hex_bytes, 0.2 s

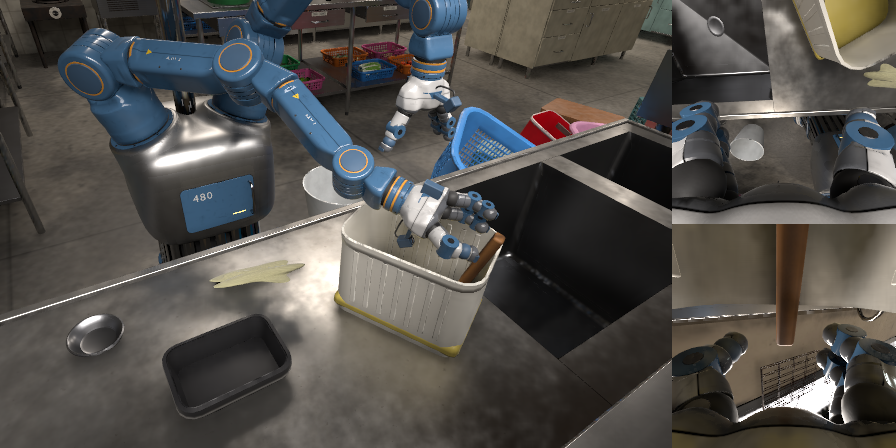R 233 410 533, 87 19 -46, 47 -3 88, 70, tips 0 -47 116, 15 45 117, -15 46 118. L 172 360 774, 0 100 0, -85 0 -52, 115, tips 0 72 116, 15 -71 117, -15 -71 117. Camera 623, 3 60 80, 100 -4 0

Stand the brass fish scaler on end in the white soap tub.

6F98096D4800800800634800800800800800800800800800800800800800800800000800800800800800800800800800
